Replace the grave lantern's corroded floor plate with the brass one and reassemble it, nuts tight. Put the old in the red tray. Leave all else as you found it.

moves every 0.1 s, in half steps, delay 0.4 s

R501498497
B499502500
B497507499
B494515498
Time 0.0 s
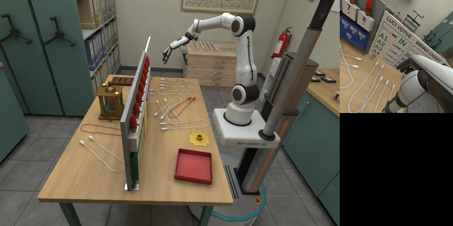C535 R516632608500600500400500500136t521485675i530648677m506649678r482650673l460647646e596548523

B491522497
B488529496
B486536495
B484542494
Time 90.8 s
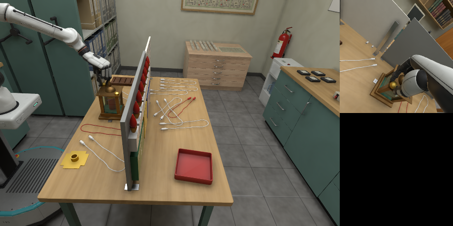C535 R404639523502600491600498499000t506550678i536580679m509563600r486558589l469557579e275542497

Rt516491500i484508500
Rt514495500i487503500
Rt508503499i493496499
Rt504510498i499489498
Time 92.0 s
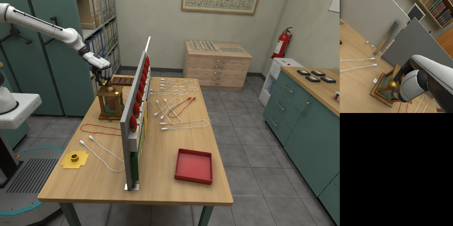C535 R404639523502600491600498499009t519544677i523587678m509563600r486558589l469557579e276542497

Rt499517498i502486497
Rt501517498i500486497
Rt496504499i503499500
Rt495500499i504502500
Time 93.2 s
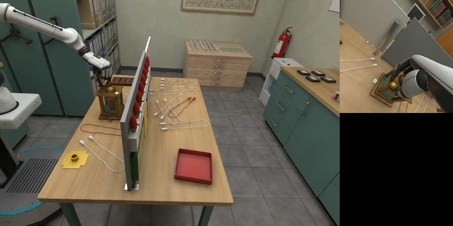C535 R404639523502600491600498499006t505547677i537586679m509563600r486558589l469557579e276542497

Rt499514498i502487498
Rt498513497i502488497
Rt497513497i503488496
Rt497514497i504488496
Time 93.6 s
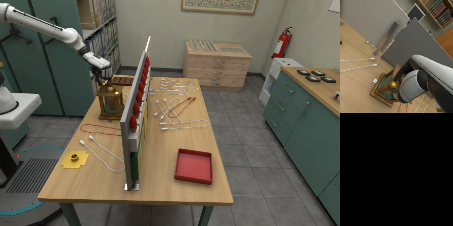C535 R404639523502600491600498499012t520543677i523589678m509563600r486558589l469557579e276542497

Rt496515497i505487496
Rt496516497i506487496
Rt497517498i505486497
Rt498517498i503485497
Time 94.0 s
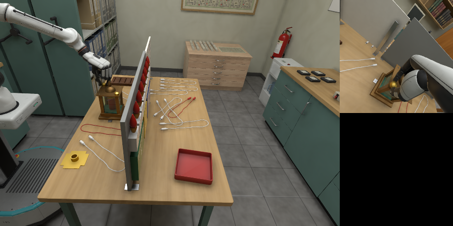C535 R404639523502600491600498499009t518544678i523586679m509563600r486558589l469557579e276542497

Rt500517498i501486497
Rt496505499i503497499
Rt496501499i504500499
Rt496499500i505502500
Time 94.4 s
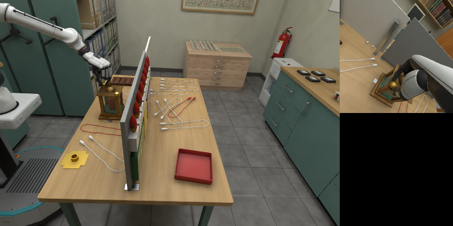C535 R404639523502600491600498499005t510547678i532584678m509563600r486558589l469557579e276542497

Rt499497500i502504500
Rt506493500i495508500
Rt513491500i487510500
Rt517492500i484508500
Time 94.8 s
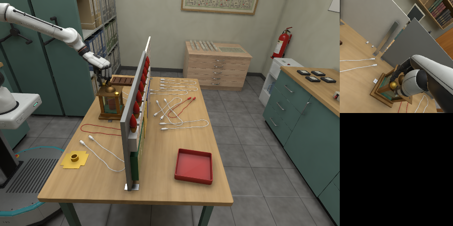C535 R404639523502600491600498499000t503551677i538580678m509563600r486558589l469557579e276542497

Rt513497500i488502500
Rt507505499i495494499
Rt503512498i500488498
Rt502514497i501486497
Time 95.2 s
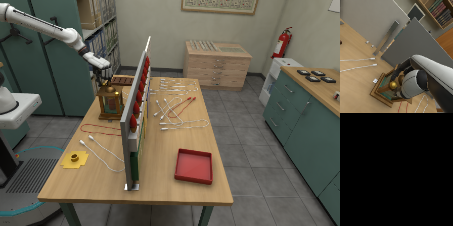C535 R404639523502600491600498499009t508545678i534588678m509563600r486558589l469557579e276542497

Rt498512497i501488497
Rt497512497i502488497
Rt496513497i504488497
Rt497514497i506487497
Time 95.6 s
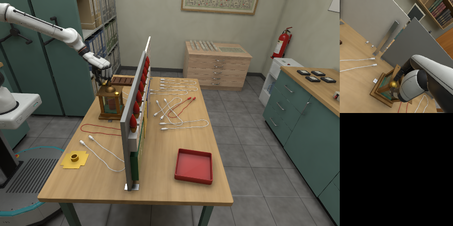C535 R404639523502600491600498499010t521544677i523588678m509563600r486558589l469557579e276542497

Rt497515498i506487497
Rt498516498i505486497
Rt499517498i503486497
Rt500517498i502486497
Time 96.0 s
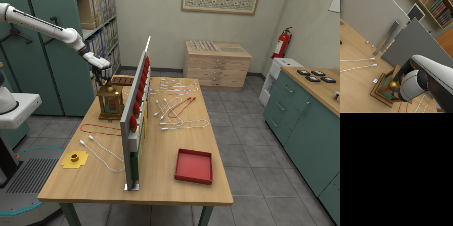C535 R404639523502600491600498500008t517545677i524586678m509563600r486558589l469557579e276542497

Ri500486496
Rt503510499i500492497
Rt500503500i502498499
Rt496499500i504503500
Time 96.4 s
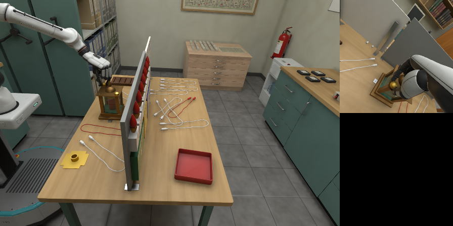C535 R404639523502600491600498500003t508549678i533583679m509563600r486558589l469557579e276542497

Rt497497499i502505500
Rt503494499i496508500
Rt512490500i489509500
Rt516491500i484508500
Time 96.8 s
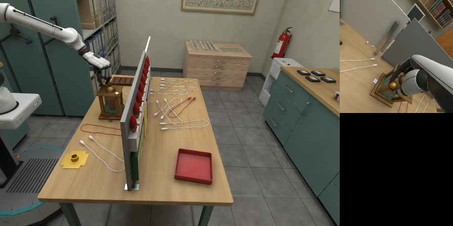C535 R404639523502600491600498500000t505551678i538579678m509563600r486558589l469557579e276542497

Rt499501500i501499500
Rt501501500i499500500m500500502r500500501l500500501
Rt507498499i494502499m500499506r500500503l500500502
Rt511496499l500500502
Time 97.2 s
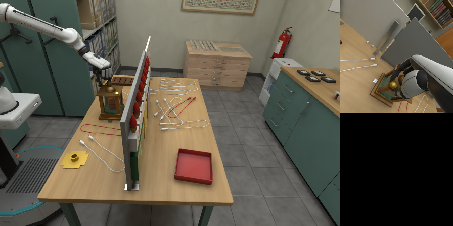C535 R404639523502600491600498499008t507546677i535587678m509563600r486558589l469557579e276542497

Rt507501499r500499504l501498504
Rt501507500i498497500
Rt500506500
Rt501500500
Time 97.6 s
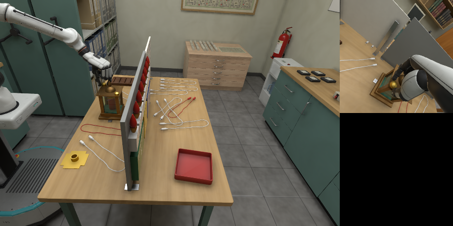C535 R404639523502600491600498499012t514543677i528590678m509562602r486558590l469557580e276542497

Ri500496500
Rt501499499i501496500
Ri500495500
Rt500505499i500498499
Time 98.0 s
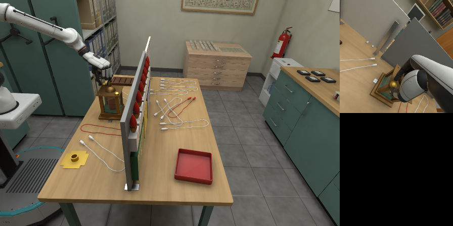C535 R404639523501600491600498499011t521544677i522591678m509562605r486557594l470555584e276542497

Rt500509498i500495498m500500497r500500497l500501498
Rt501513497i501492497m500499495r500500496l501501496
Rm500500495r500500496
Rm500500495r500500496l501501496
Ri501492498m500500495r500500496l501501497
Rr500500496l500501497
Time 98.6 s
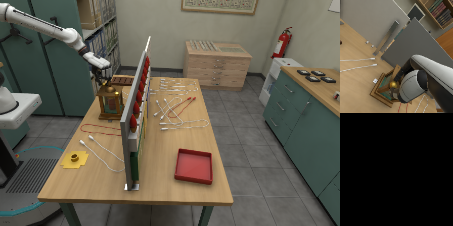C535 R404639523502600491600498499010t521543677i522587678m509562605r486557593l470555584e276542497

Rm500500496r500501496l500501497
Rm500500496r500501496l500501497
hold
Rm500500496r499501496l500501497
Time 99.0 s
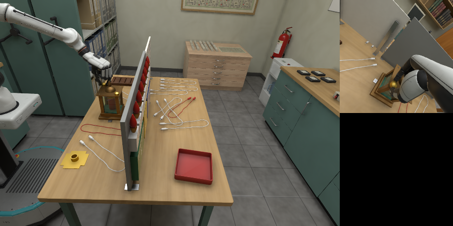C535 R404639523502600491600498499009t521544676i522587678m509562598r486557588l470557579e276542497

hold
Rm500501497r499502498
hold
Rm500502498r500502499
